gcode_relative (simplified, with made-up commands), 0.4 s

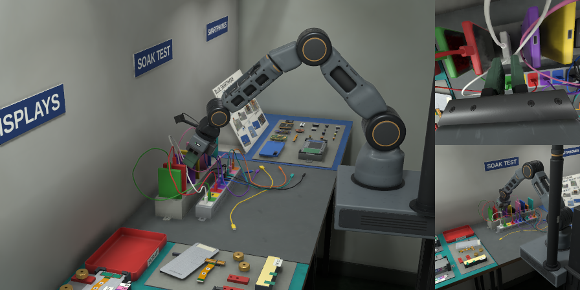R 632 38 155, 48 -5 -87, -9 -100 1, 14. Base. Camera 199 1641 802, 20 -92 -34, -98 -21 0

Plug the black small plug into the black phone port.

G91 G1 X-75.8 Y-30.1 Z60.9 A-8.1 B11.8 C9.0 S23.6
